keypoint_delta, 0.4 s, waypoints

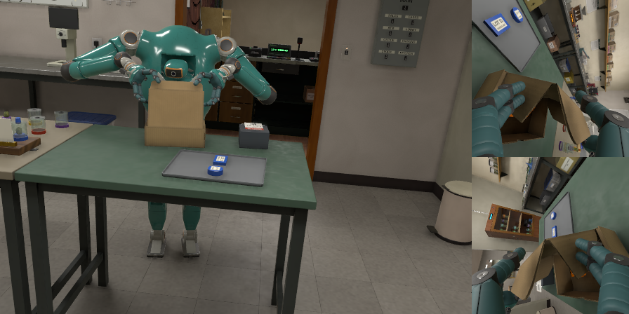R -314 303 1662, 64 39 -66, -50 87 3, 78, tips 0 -48 146, 12 47 147, -12 48 146. L -115 303 1681, -49 41 -77, -49 -86 -15, 78, tips 0 48 146, 12 -47 146, -12 -48 146. Base. Camera 1334, 2 32 95, 100 -7 0

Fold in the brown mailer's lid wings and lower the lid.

R508498501505513510496497498t500500500i500501500m500498501 L491498500494514509506498498t500500500i500500500m500503501 B500500500
